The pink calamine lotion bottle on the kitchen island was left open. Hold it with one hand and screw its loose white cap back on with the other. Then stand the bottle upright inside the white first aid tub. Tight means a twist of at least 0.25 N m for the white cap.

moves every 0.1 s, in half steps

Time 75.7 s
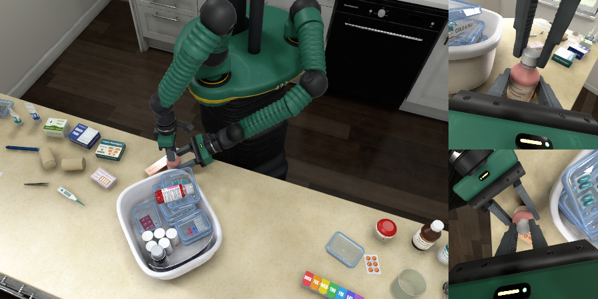C554 R454780451500600500484500401025e498649467 L450794450410534472470500596050e574727486

R502498503499612498500
R502498503500612500500
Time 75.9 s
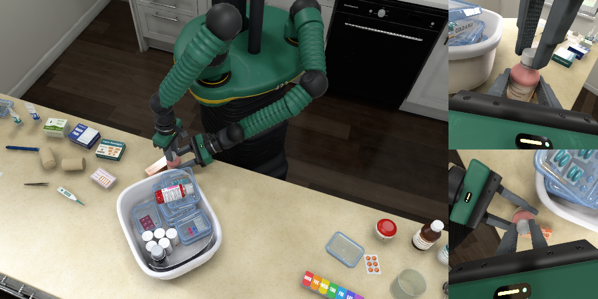C554 R454781451500600500446500416025e502651465 L450794450410534472470500596050e574727486

R502498503500612500500e538530474
R502498503500612500500
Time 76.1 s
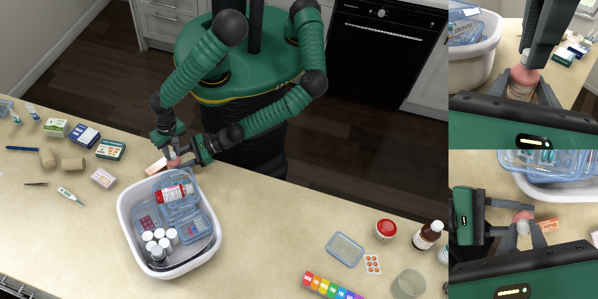C554 R454781451500600500417500444025e506654462 L450794450410534473471500596050e574727486

R502498503500606500500
R502498503498570501500
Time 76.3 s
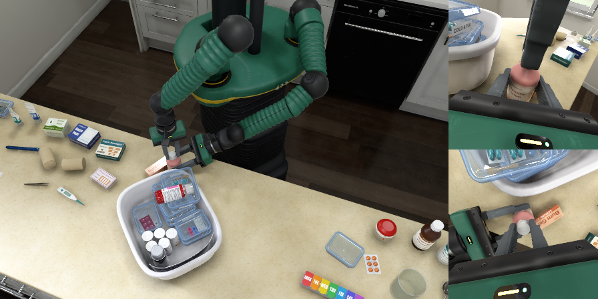C554 R455781451500600500403500475026e509656460 L450794450410534474472500596050e575728486

hold
R500496504499508498500
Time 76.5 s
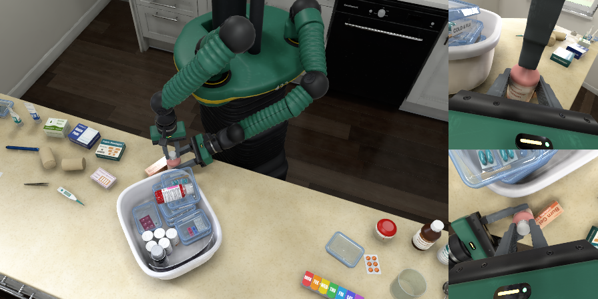C554 R455781451500600500402500480026e510657460 L450794450410534473472500596050e575728486

L502496499
hold
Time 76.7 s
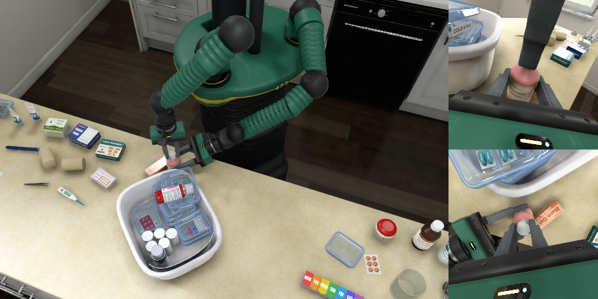C554 R454780451500600500402500481026e509657460 L450794450410534473472500596050e575728486

R502498503500510500500
R502498503500546500500
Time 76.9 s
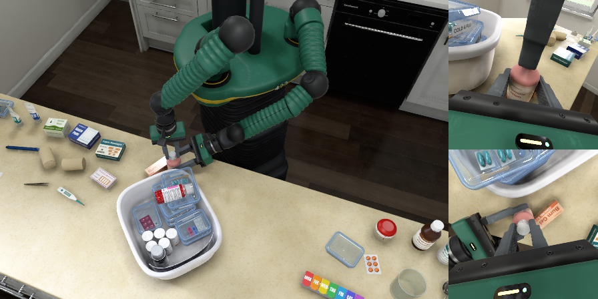C554 R455781451500600500401500486026e510657460 L450794450410534473472500596050e575728486

R500498504500580500500e525530480
R502498503500564500500
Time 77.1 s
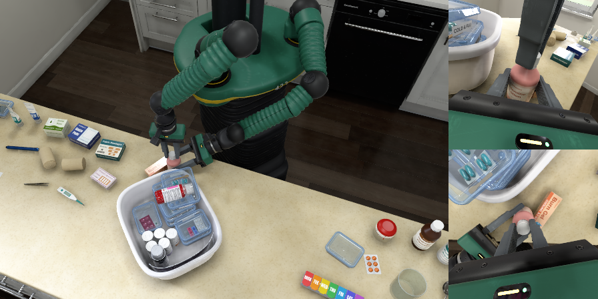C554 R454781451500600500401500515026e512659459 L450794450410535474472500596050e575728486

hold
hold
